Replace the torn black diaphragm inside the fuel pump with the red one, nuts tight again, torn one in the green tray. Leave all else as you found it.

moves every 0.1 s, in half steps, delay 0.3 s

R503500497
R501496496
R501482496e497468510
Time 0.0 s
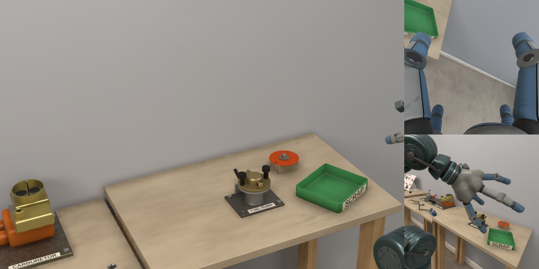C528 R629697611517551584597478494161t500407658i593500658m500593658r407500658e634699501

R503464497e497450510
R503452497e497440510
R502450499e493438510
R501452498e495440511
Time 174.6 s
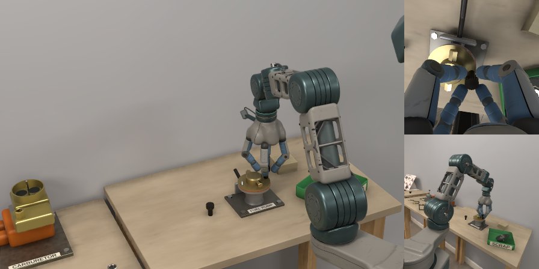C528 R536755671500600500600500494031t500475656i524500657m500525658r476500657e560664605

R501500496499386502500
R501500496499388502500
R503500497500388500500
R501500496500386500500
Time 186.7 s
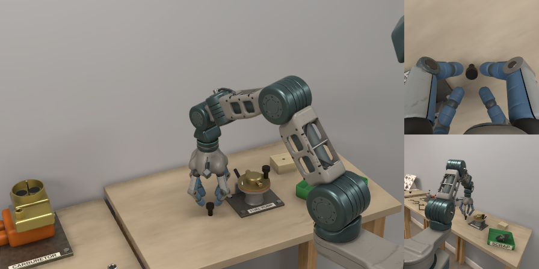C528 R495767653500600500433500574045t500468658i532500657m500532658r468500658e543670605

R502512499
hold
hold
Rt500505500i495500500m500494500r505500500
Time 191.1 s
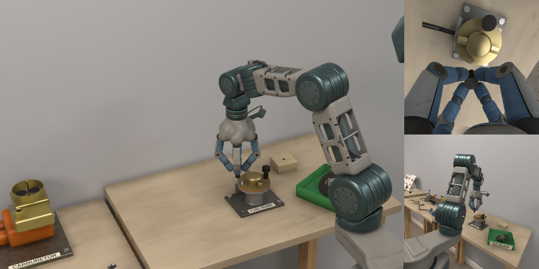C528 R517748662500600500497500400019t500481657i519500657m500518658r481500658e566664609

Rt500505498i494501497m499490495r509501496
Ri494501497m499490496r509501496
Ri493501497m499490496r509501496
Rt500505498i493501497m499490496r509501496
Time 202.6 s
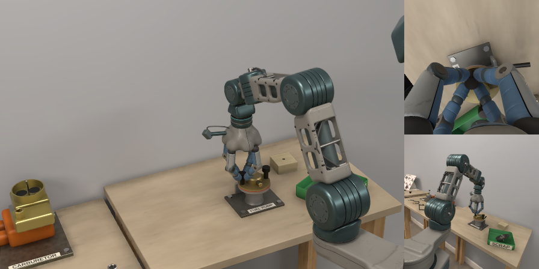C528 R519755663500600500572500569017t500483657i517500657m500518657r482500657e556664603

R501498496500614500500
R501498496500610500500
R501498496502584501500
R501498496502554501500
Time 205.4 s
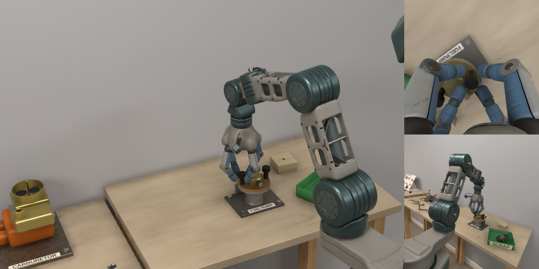C528 R519754663500600500436500577035t500473657i527500657m500526658r474500657e559664605

R501500496500386500500
R501500496500386500500
R503500497500388500500
R503500497500388500500
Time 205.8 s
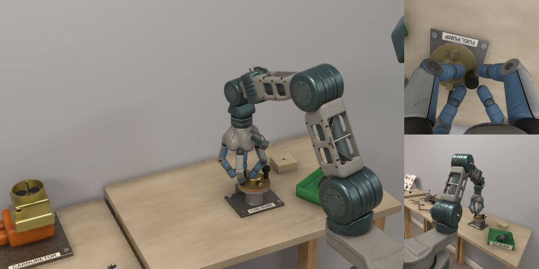C528 R519754664500600500400500506035t500473657i527500657m500526658r474500657e562664607

R501502496500386500500
R501502496500386500500
R501500496500390500500t500504500i495500500m500495500r504500500
R502500499500406500500
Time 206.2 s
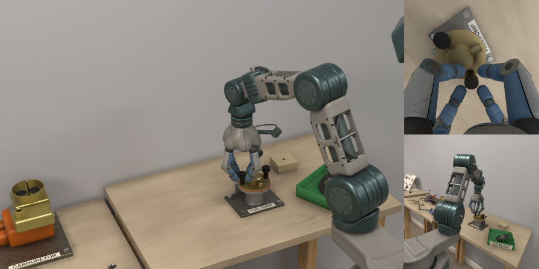C528 R519754663500600500428500431035t500473657i527500657m500526658r474500657e564664609

R502500499500426500500t500504500i495500500m500495500r504500500
R501500496500450500500t500504500i495500500m500495500r504500500
R501500496501472502500t500504500i495500500m500495500r504500500
R501502496501494502500t500504500i495500500m500495500r504500500
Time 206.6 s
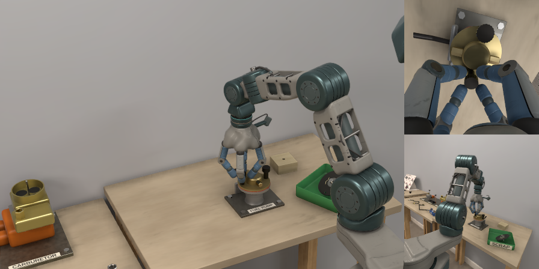C528 R519754664500600500492500400027t500477657i523500657m500523658r477500657e566665610

R502502499500516500500t500499500i500500499m500499500r504500500
R501502498500542500500t500506497i490500495m500490495r509500496
R501502498500568500500t500518490i472500483m500472483r527500484
R501502496500590500500t500528482i458500469m500458468r540500469
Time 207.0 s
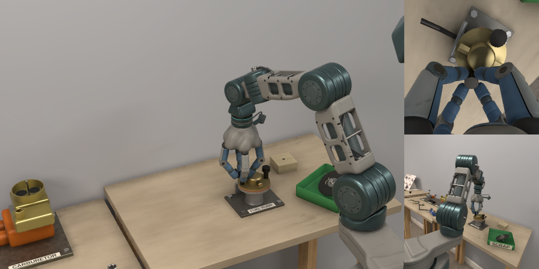C528 R519754663500600500508500400021t500480658i520500658m500519658r480500658e567665610

R501500496500606500500t500530480i456500464m500456463r543500465
R501500496500612500500t500529481i457500465
R501500496500614500500m500457464r542500466
R503500497501614498500
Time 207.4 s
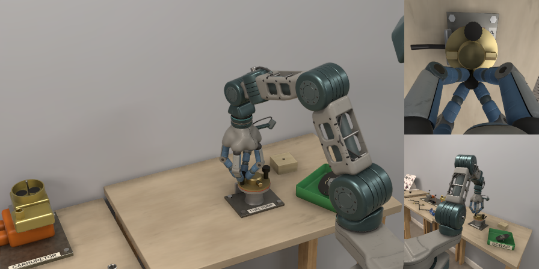C528 R519755663500600500457500410017t500482656i518500657m500517657r482500657e566665610

R503500497501614498500e478510510
R503500497500614500500
R503500497500614500500
R503500497500614500500
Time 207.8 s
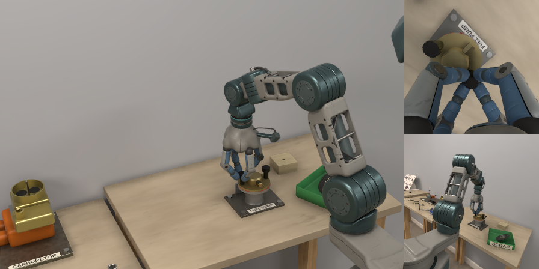C528 R519755663500600500405500470016t500482656i517500657m500517657r482500657e563664608

R503500497500614500500
R503500497500614500500
R501500496500614500500
R501500496500614500500
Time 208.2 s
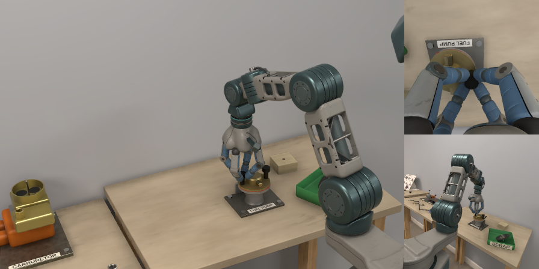C528 R519755664500600500413500550016t500482656i518500657m500517657r482500657e562664607

R501500496500614500500
R501498496500614500500
R501498496500614500500
R501500496500614500500
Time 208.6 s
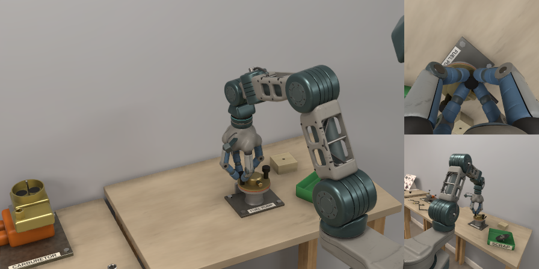C528 R519755664500600500478500598016t500482656i517500657m500517657r482500657e559664605

R501500496500614500500
R501498496500614500500
R501498496500614500500
R501500496500614500500
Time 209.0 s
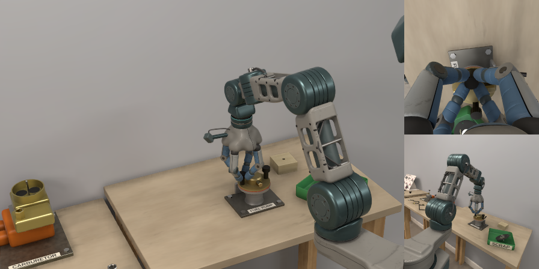C528 R519755664500600500557500582016t500482656i517500657m500517657r482500657e556664603

R501500496500614500500
R501498496500614500500
R501498496500610500500
R501500496502584501500
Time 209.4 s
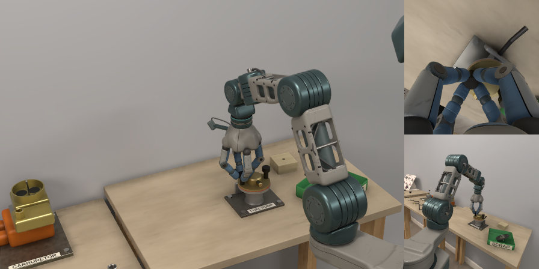C528 R519755664500600500599500514016t500482656i517500657m500517657r482500657e554665602

R501500496502554501500
R501498496500526500500
hold
Rt500526484i459500468m500459467r540500468
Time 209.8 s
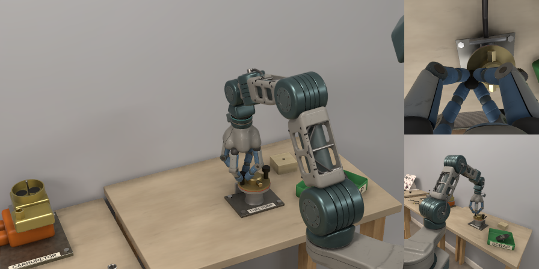C528 R519755663500600500585500448016t500482656i518500657m500517657r482500657e552665601

Rt500521488i466500476m500465475r534500476
Rt500522487i464500474m500463473r535500474
R501500496502498501500t500512494i480500489m500480489r520500489
R501500496500494500500t500501500i499500500m500499500r501500500
R501500496500482500500t500498500i502500500m500502500r498500500
R501500498499466502500t500496500i504500500m500504500r496500500
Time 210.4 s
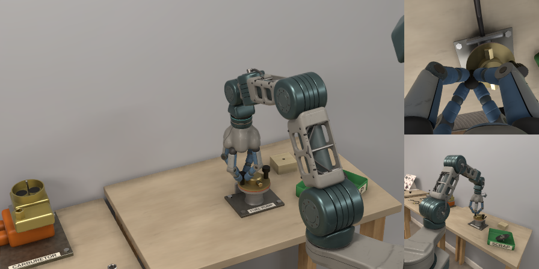C528 R519755663500600500582500442017t500482656i518500657m500517657r482500657e552665600

R501500496499442502500t500494499i506500499m500507499r494500499
R503502497500414500500t500493500i507500499m500507499r494500500
R502502499500394500500t500497501i505500500
R502500499500388500500t500499501i502500500m500502500
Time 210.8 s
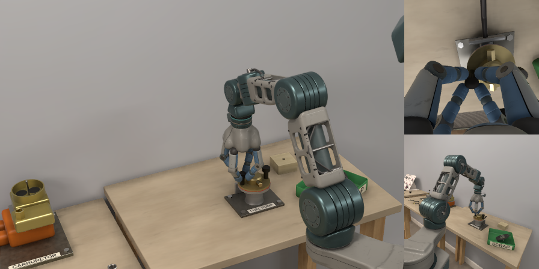C528 R519755663500600500588500453023t500479656i521500658m500521658r480500657e552665600

R503500497500388500500t500500501i500500501
R503500497500388500500
R503500497499386502500
R502500499499386502500
